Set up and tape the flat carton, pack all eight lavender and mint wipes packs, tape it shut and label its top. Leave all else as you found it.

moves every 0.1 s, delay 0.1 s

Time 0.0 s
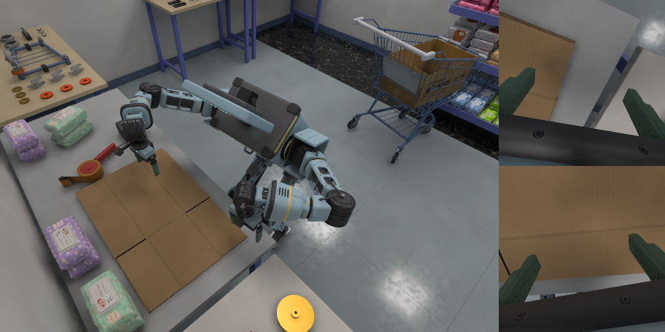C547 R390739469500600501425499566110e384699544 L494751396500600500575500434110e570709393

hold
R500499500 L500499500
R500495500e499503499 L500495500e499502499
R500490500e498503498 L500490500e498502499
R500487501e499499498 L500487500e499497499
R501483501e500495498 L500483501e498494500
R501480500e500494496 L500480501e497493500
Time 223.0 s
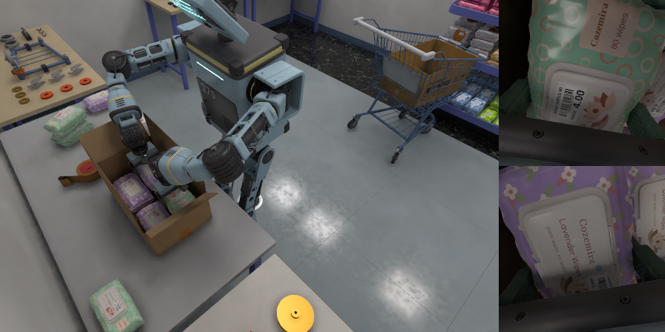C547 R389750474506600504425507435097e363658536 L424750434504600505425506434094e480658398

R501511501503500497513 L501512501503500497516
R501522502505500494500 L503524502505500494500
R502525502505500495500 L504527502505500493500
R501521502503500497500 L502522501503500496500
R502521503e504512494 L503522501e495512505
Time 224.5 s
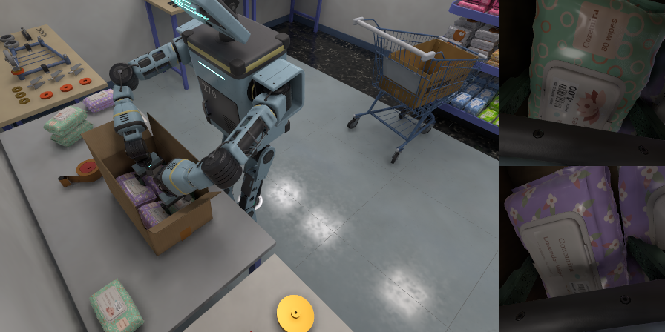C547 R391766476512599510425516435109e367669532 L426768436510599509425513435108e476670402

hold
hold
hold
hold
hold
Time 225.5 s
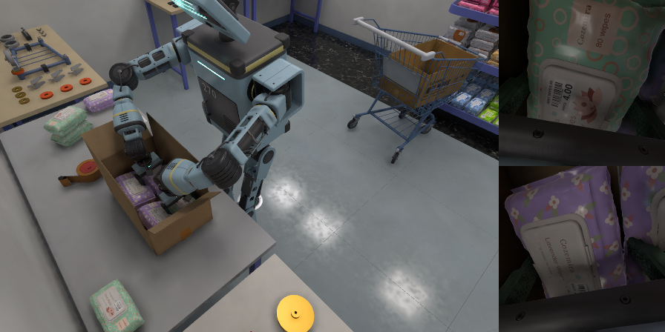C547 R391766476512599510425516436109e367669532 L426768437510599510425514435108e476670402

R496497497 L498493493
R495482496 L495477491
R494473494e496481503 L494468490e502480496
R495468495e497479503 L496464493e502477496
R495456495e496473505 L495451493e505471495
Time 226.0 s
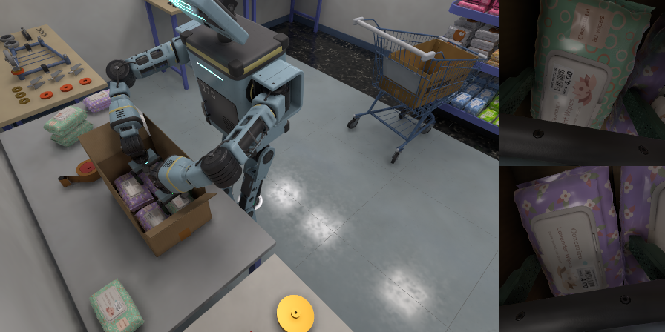C547 R388755474512599511425517436110e365662533 L424754433512599511426516435110e478662399

R495448495e496470506 L495441495e506467495
R494443495e496468507 L494436495e507465496
R494441495e497468508 L494436493500500499500e508466497
R492439496499500501500e498467509 L495434490498500502500e511464497
R489439497497500503500e499466512 L495433485495501505500e516462498
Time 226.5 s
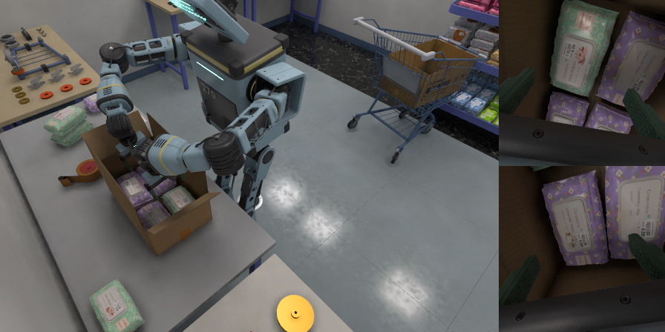C547 R385722471512599510425515435110e363644538 L420719430511599510426514435110e483642397

R486438498495500505500e500465516 L496434482493503508500e519464499
R482438499493502508500e501466519 L496438479491507510500e521468499
R481449500493510508500e501472520 L495452479491517509500e518477499
R482463502494519507500e502478518 L494465480490528508500e515485499
R485476503494527505500e501484515 L493473481489534507500e514490498
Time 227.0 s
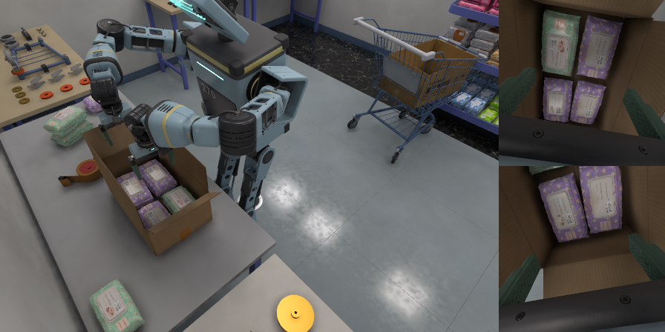C547 R377694471500600499418499443110e363627548 L418690420495600496414494450110e493627396

R486482503494533504500e501486514 L494476483490533506500e513492498
R486487504494535503500e501489512 L497487490494520503500
R486486504493535503500e502489513 L498496497497507501500
R487486504492534502500e502490513 L499501500
R488488504492532501500e502491511
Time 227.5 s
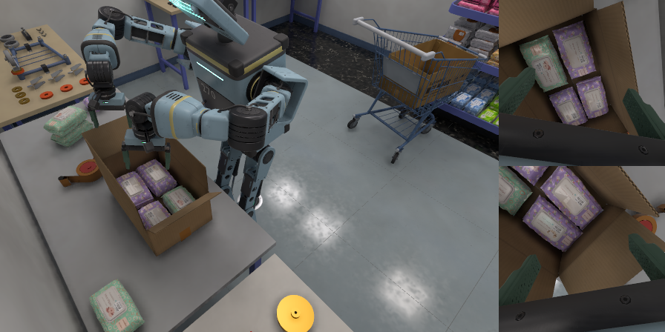C547 R368683473487599489401488509110e364620555 L416681414485598487402483488110e497624396

R492493502495520500500
hold
hold
R500502500501500500500
hold
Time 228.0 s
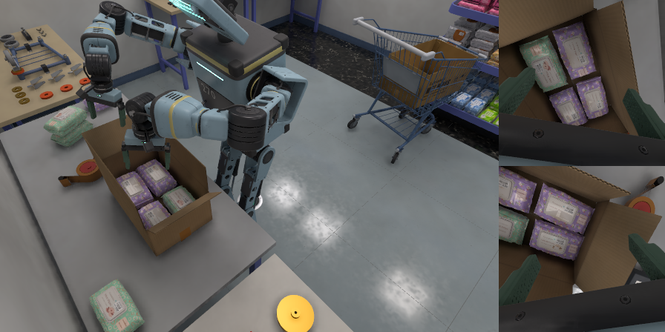C547 R366681474485598487404489527110e365619557 L416682414485598487402483487110e496625395

R500501500
hold
L500501499
hold
L500501499
hold
L500501500
hold
B500499499
B500496497
B500491495
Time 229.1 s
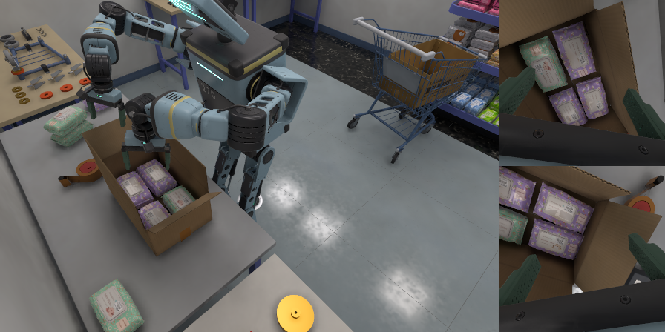C547 R366681475485598488404489527110e364619558 L415682415485598487402483487110e496625396

B499486492
B499482488
B499478485
B498474483
B498471481
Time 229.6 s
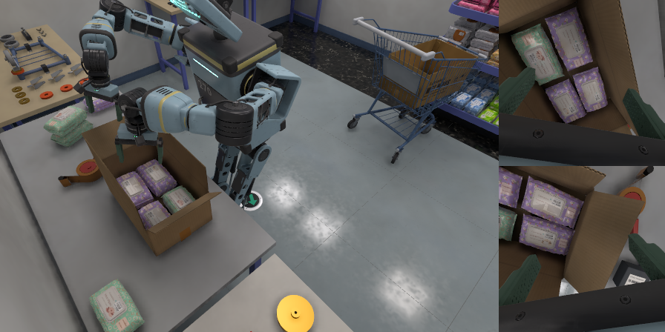C547 R357682489484598488406489532110e360619572 L404682426484598488402483492110e484625404

B498469480
B498466478
B498465477
B498464476
B497463476
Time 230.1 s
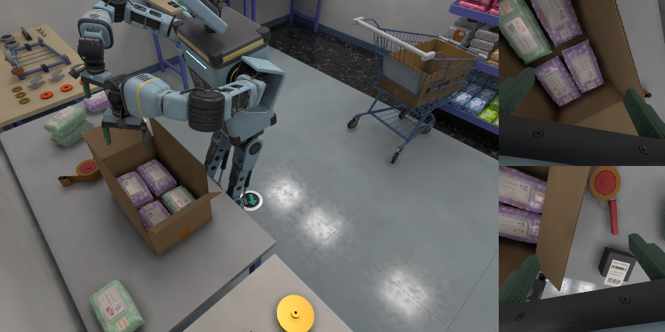C547 R344682515483598490409489540110e354619598 L386682449483598489401483501110e463625419

B497463476
B497464477
B498466477
B498468478
B498470480
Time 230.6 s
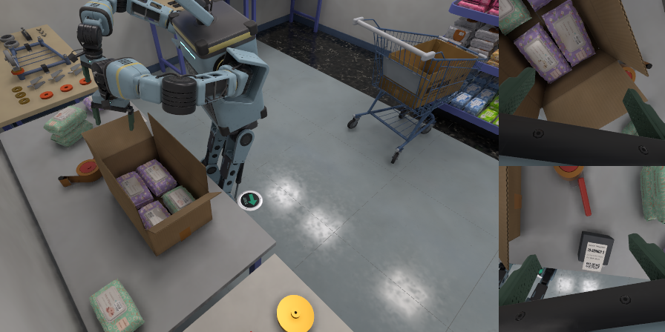C547 R334682544482598491413489548110e351619625 L369682474482598490402483509110e443625438

B498472483
B499476485
B499480487
B499484489
B499489492
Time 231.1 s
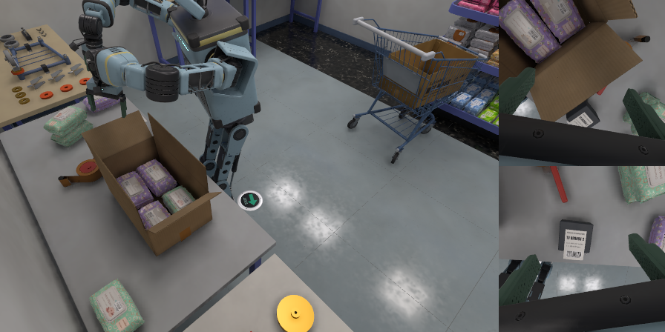C547 R328682562482598492416489552110e350619642 L359682491482598491403483515110e431625450

B500493496
B501497498
B503497497
B507493494
B511486489
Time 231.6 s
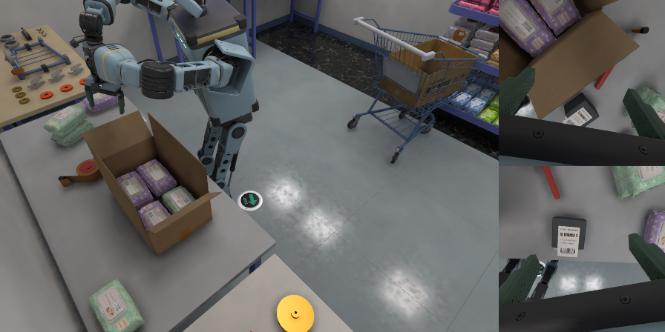C547 R326681566482598493417488554110e348619646 L356682494482598492403483516110e427625453

B516480484
B520476481
B523472478
B525469475
B527466473
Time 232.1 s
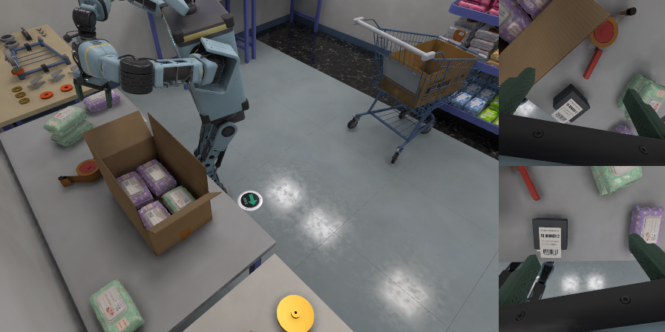C547 R312682582481598494420489559110e339619662 L337682508481598493404483523110e402625464

B529465472
B530464471
B529463470
B528464471
B528466473
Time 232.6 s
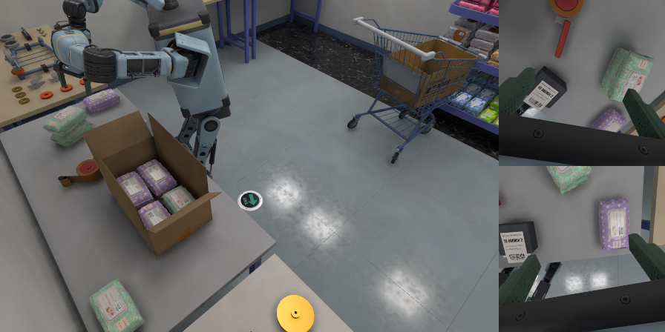C547 R291682610481598496427489568110e327619687 L308682534481598495407483533110e368625483

B526469475
B523472477
B520475480
B517480483
B513485487
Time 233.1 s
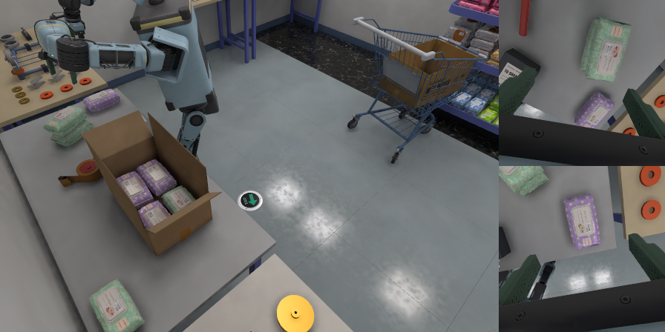C547 R276682636481598497434489574110e320619706 L285682559480598497411484542110e343625499

B508490492
hold
hold
hold
hold
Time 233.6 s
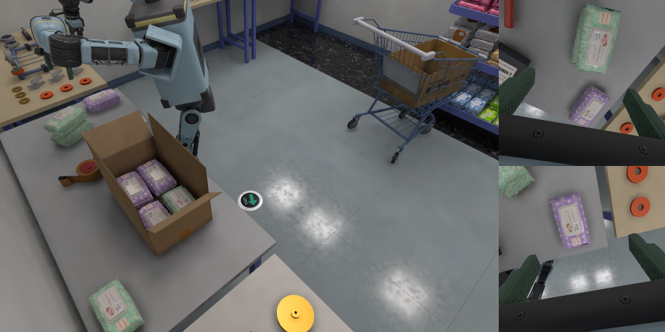C547 R274682639481598498435489575110e319619709 L283682562480598497411483543110e340625502

hold
hold
hold
hold
R501529497500502497500 L486524501501500496500
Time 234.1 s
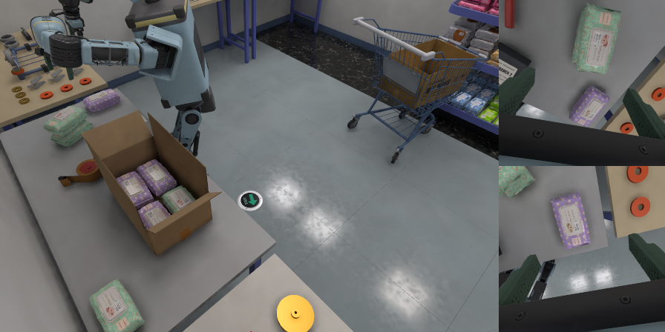C547 R274682639481598498435489575110e319619709 L283682562480598497411483543110e339625502

R501559494500503493500 L471548503501500493500
R499574493501503491500e481533485 L464560504501501491500e472533524
R499569493501504492500e484531483 L464556504501501492500e475531528
R502567493500504493500e485534482 L469554503501500493500e477534530
R503565494500503494500e487536483 L473553503501500494500e480536531
